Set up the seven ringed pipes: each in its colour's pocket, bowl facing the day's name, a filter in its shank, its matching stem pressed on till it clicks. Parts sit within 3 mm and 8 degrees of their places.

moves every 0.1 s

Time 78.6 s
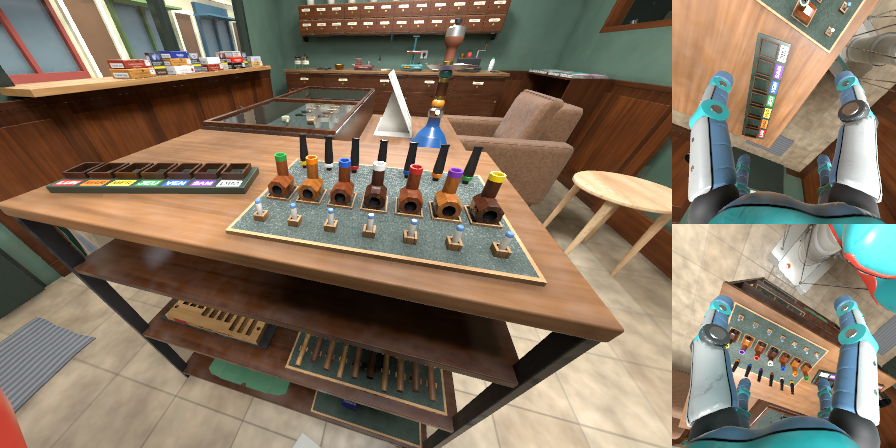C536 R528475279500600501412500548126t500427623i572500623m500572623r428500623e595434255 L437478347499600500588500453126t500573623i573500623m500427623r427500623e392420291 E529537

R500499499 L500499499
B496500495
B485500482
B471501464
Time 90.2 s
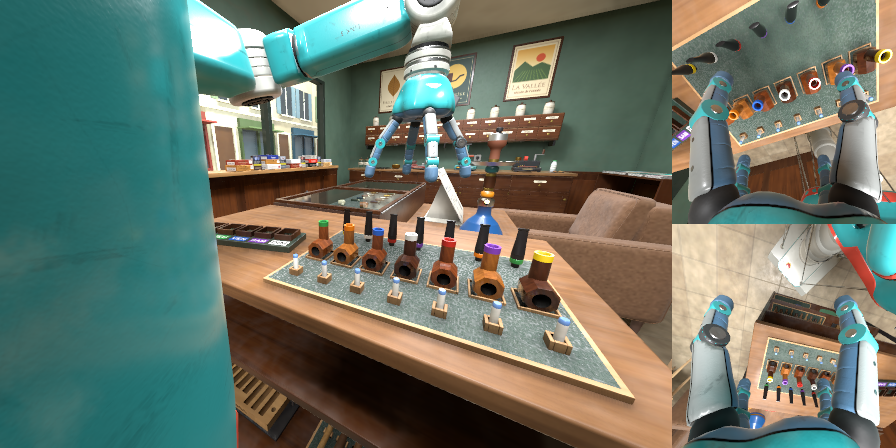C515 R549482260500600501448500585126t500427623i572500623m500572623r428500623e597452210 L538503342500600500600500492126t500573623i573500623m500427623r427500623e469463360 E558516

Le500500500
hold
hold
hold
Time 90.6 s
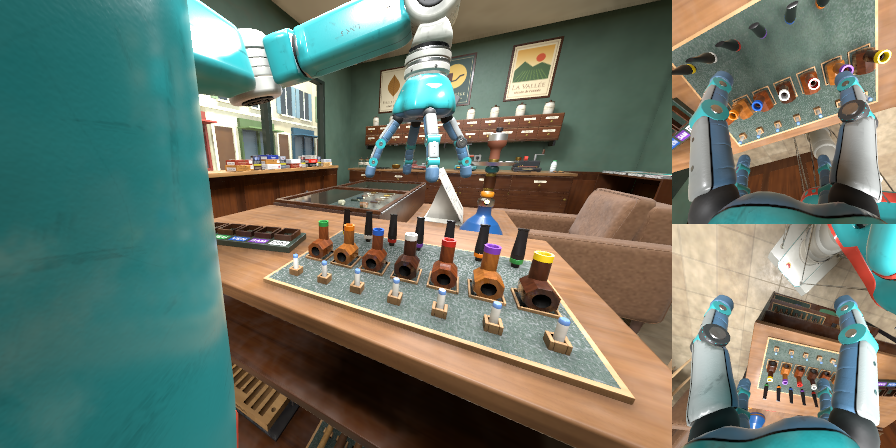C515 R549482260500600501448500585126t500427623i572500623m500572623r428500623e597452210 L538504342500600500600500492126t500573623i573500623m500427623r427500623e469463360 E558516

hold
L498497499
hold
hold
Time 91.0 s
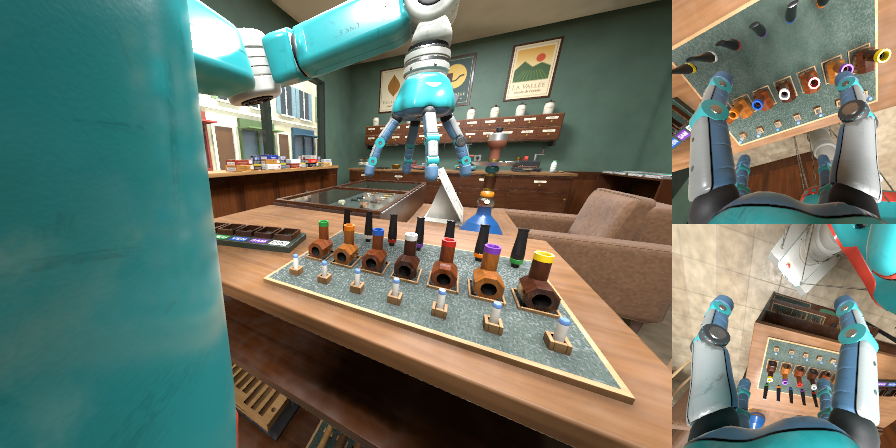C515 R549482260500600501448500585126t500427623i572500623m500572623r428500623e597452210 L538503342500600500600500492126t500573623i573500623m500427623r427500623e468463360 E558516

hold
R507499490e507492486 L500506500t500492500i492500500m500508500r508500500
R517499479e513482470 L500514500t500488500i488500500m500512500r512500500
R526499469e518478454 L500522498t500489500i489500500m500511500r511500500
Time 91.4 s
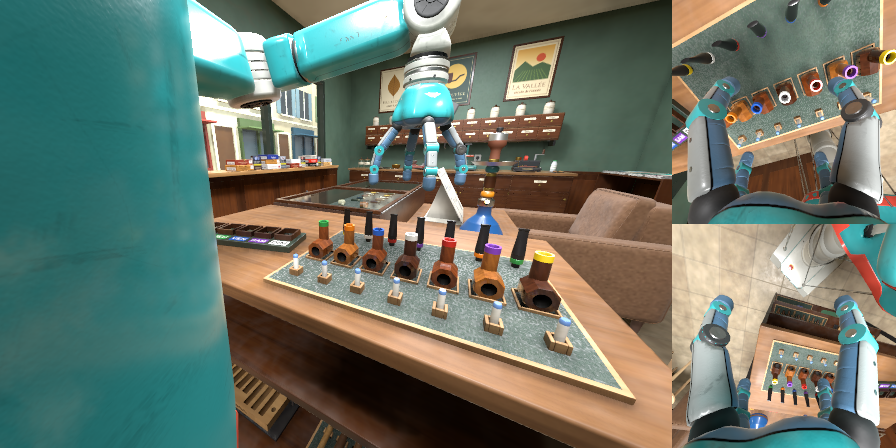C515 R554482254500600501448500585126t500427623i572500623m500572623r428500623e600448204 L538507342500600500600500492113t500563623i563500624m500437624r437500624e468464360 E558516

R531498462e519483447 L500525498t500491499i489500499m500511499r511500499
R533498460e519497448 L500522499500501500500t500494500i489500500m500511500r511500500
R534499459e518507449 L500515499t500495500i489500500m500511500r511500500
R535499459e514509449 L499507499t500495500i488500500m500512500r512500500
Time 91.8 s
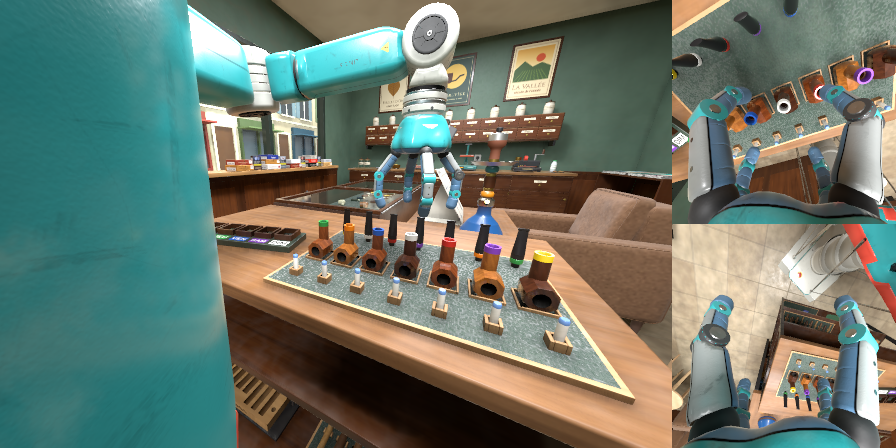C515 R569482237500600501447499585126t500427623i572500623m500572623r428500623e608445181 L538516342500600500600500491093t500556623i551500623m500449623r449500623e468468361 E558516

R535499459e508503444 Lt500494500i488500500m500512500r512500500
R534499460e502499442 L499499500t500492500i488500500m500512500r512500500
R534498460e498501443 Lt500491500i488500500m500512500r512500500
R534498460 Lt500491500i488500500m500512500r512500500
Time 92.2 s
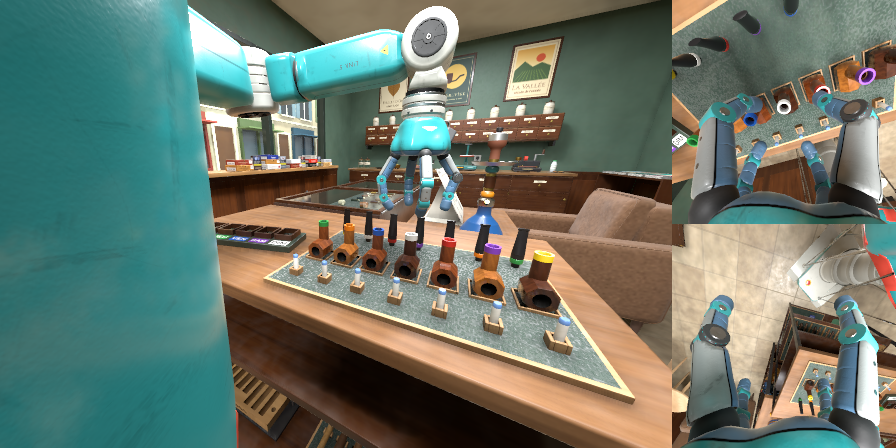C515 R584482220500600501448499585126t500427623i572500623m500572623r428500623e609446157 L538517342500600500600500491070t500546623i537500623m500463623r463500623e468468361 E558516

R534499460 Lt500492500i488500500m500512500r512500500
R534499460 Lt500488500i488500500m500512500r512500500
R532498462 Lt500488500i494500500m500506500r506500500
R526499469500500500500 Lt500488500i494500500m500506500r506500500
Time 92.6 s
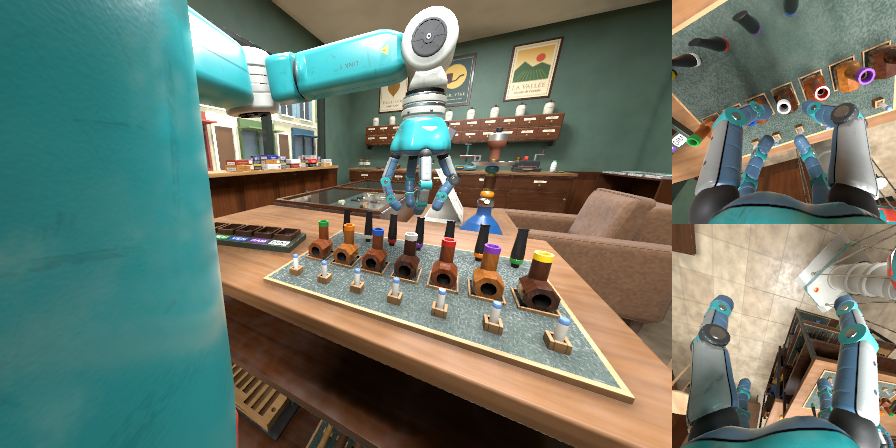C515 R599482203500600501448499585126t500427623i572500623m500572623r428500623e605450136 L538516342500600500600500491045t500533623i526500623m500474623r474500623e468468361 E558516

R518499478 Lt500488500i496500500m500504500r504500500
R509499489 Lt500492497i485500495m500515495r515500495
R503498496 Lt500497500i498500500m500502500r502500500
Lt500493498i491500497m500509497r509500497
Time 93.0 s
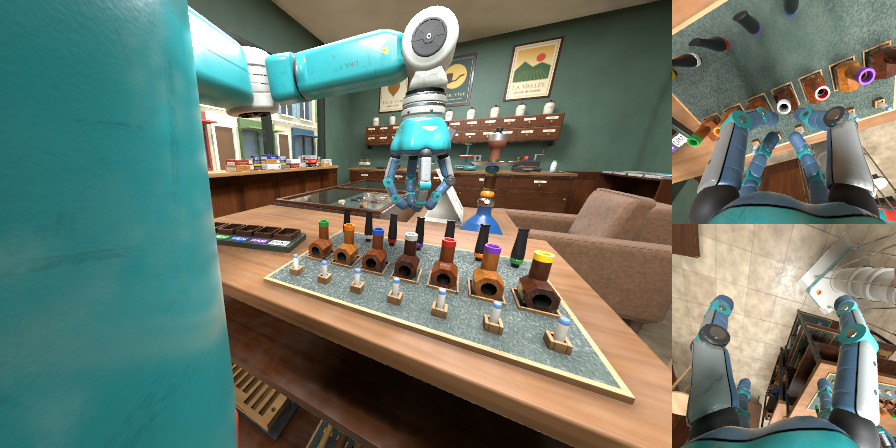C515 R602482199500600501447499585126t500427623i572500623m500572623r428500623e603451130 L538516342500600500600500491028t500524622i518500622m500482622r482500622e468468361 E558516

Lt500485494i483500490m500517490r517500490
Lt500499500i501500500m500499500r499500500
Lt500505503i509500504m500491504r491500504
Lt500508504i514500506r486500506
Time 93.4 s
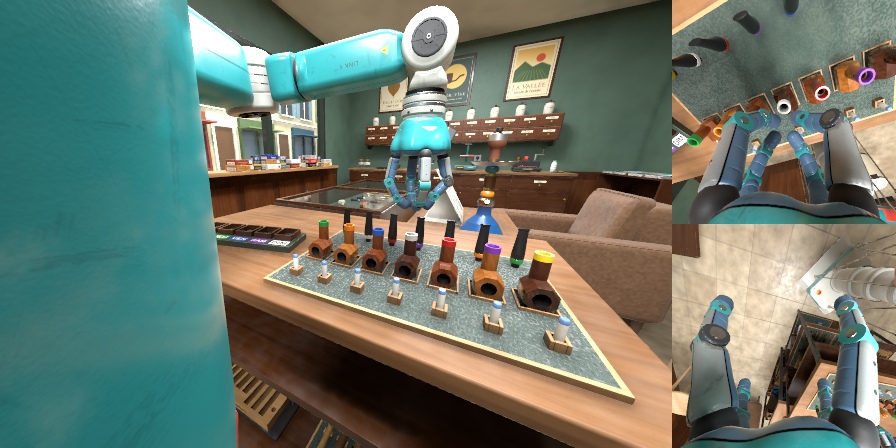C515 R602482199500600501447500585126t500427623i572500623m500572623r428500623e603451130 L538516342500600500600500491024t500521622i517500622m500483622r483500622e468468361 E558516

R498498500 Lm500492503
hold
hold
hold
L499505499
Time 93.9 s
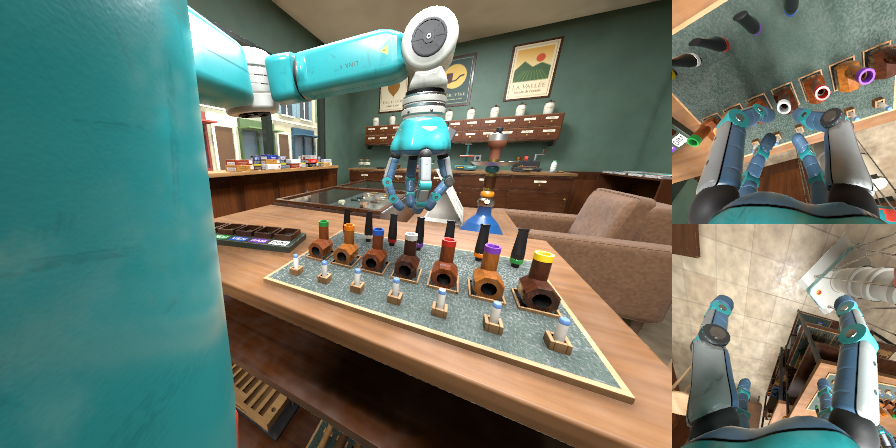C515 R602482199500600501447500585126t500427623i572500623m500572623r428500623e603451130 L538516342500600500600500491031t500522623i522500623m500478623r478500623e468468361 E558516

L499512500
L500519500
L500522499
L500522499501499500500
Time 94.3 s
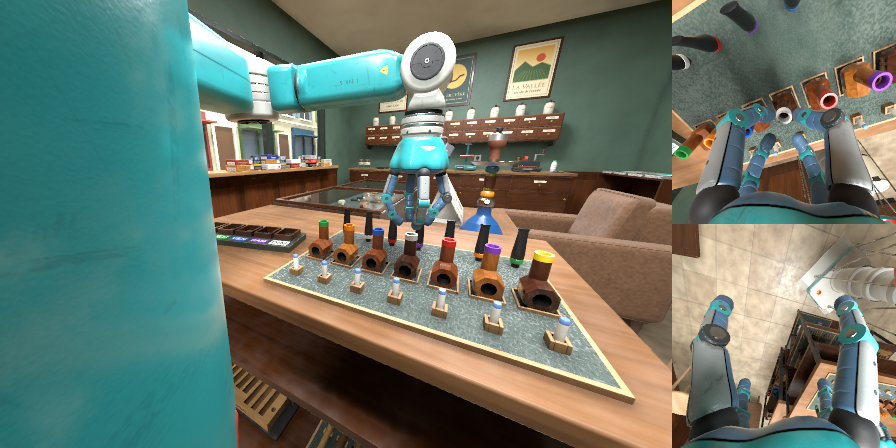C515 R602482199500600501447500585126t500427623i572500623m500572623r428500623e603451130 L538524342500600500600500491031t500522623i522500623m500478623r478500623e468471361 E558516

L499521500
L499515500500500500500
L499510500
L500504500
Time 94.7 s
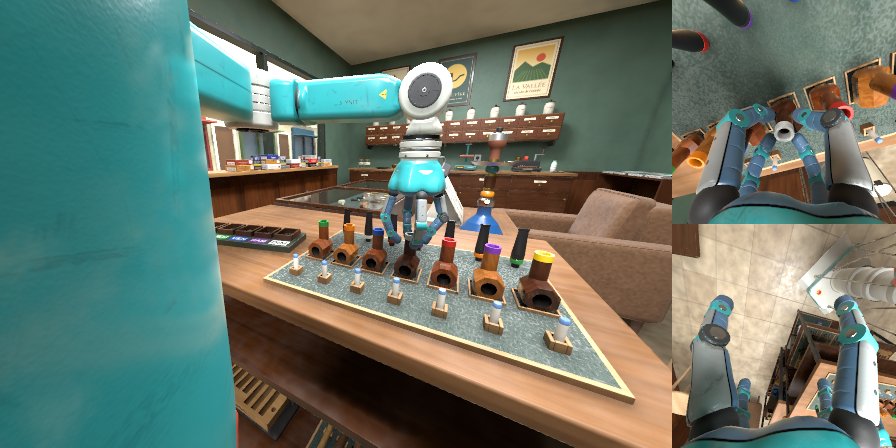C515 R602482199500600501447500585126t500427623i572500623m500572623r428500623e603451130 L538532342500600500600500491031t500522623i522500623m500478623r478500623e468475361 E558516

hold
hold
Lt500496500i496500500m500505500r504500500
Lt500495500i495500500r505500500
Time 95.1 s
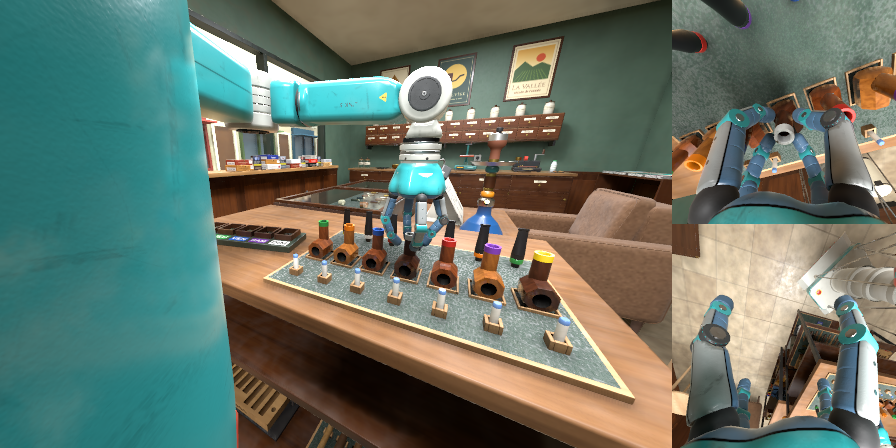C515 R602482199500600501447500585126t500427623i572500623m500572623r428500623e603451130 L538532342500600500600500491029t500521623i522500623m500479623r478500623e468475361 E558516

Li495500500m500506500r505500500
Lt500495500i495500500m500506500r505500500
Lt500495500i495500500m500506500r505500500
Lt500495500i495500500m500506500r505500500
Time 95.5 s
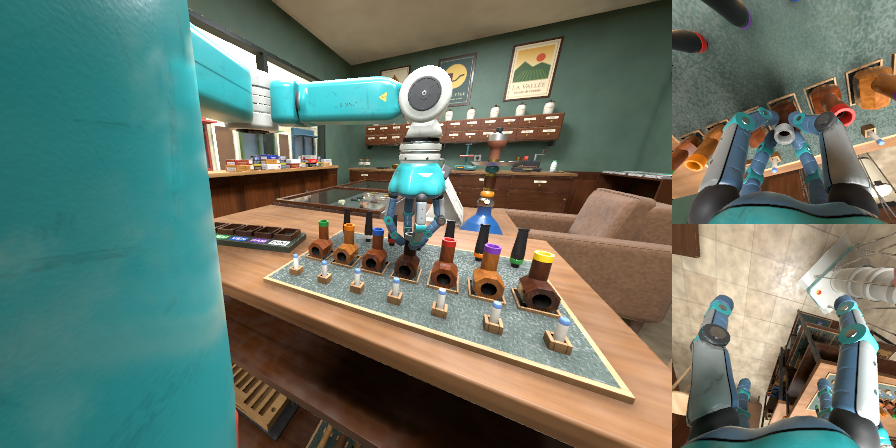C515 R602482199500600501447500585126t500427623i572500623m500572623r428500623e603451130 L538532342500600500600500491017t500515623i516500623m500485624r484500623e468475361 E558516

Lt500500499i495500500m500501499r505500500
Lt500499499i498500499m500504498r502500499
Lt500495498i494500497m500509496r507500497
Lt500491496i490500494m500513494r511500494
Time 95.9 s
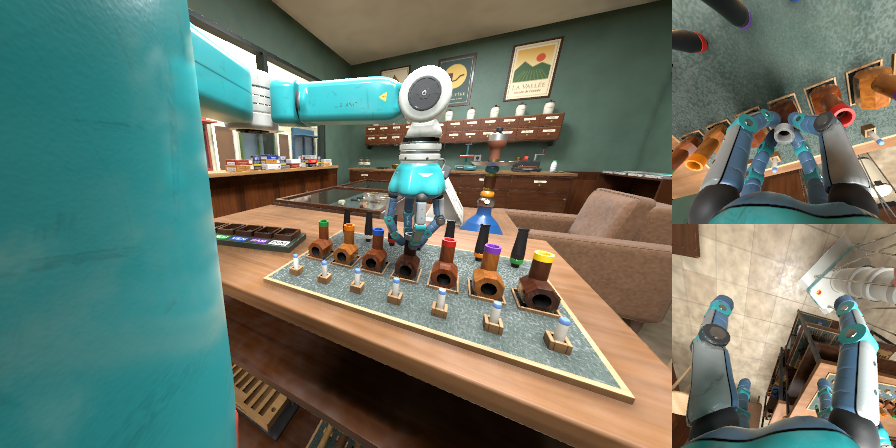C515 R602482199500600501447500585126t500427623i572500623m500572623r428500623e603451130 L538532342500600500600500491016t500515623i514500623m500486624r485500624e468475361 E558516

L499498499
L499491499
L499481500t500493497
L499468500500499500500
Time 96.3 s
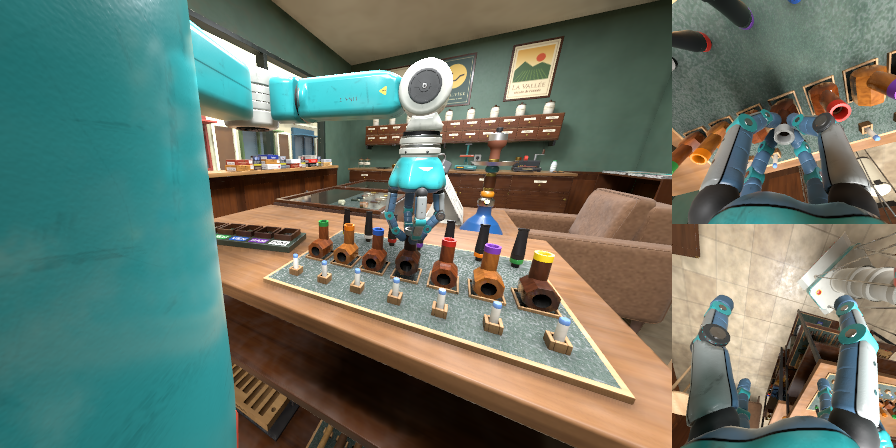C515 R602482199500600501447500585126t500427623i572500623m500572623r428500623e603451130 L538529342500600500600500491014t500514623i513500623m500486624r486500623e468473361 E558516

L499456500500498500500
L494449503500497500500
L486449509500496500500
L474460517500496500500
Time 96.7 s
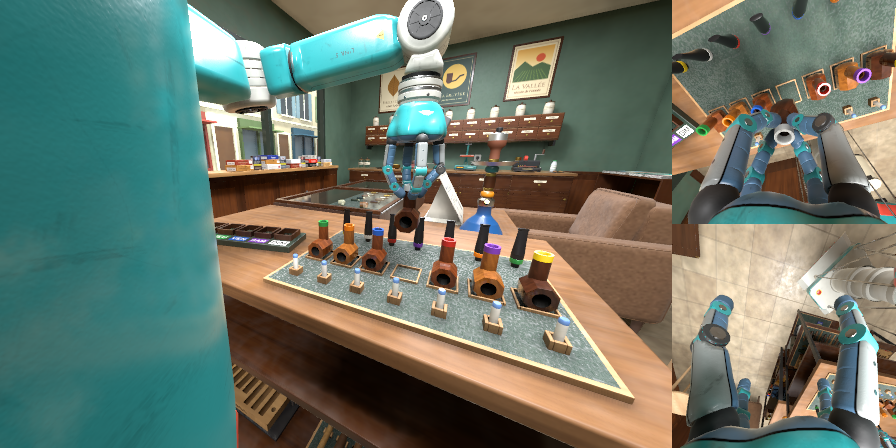C515 R602482199500600501447500585126t500427623i572500623m500572623r428500623e603451130 L535509344500600500600500496014t500514623i513500623m500486624r486500623e465465360 E558516

L463474525500497500500
L457489529500497500500
L455501531500496500500
L455508531500496501500
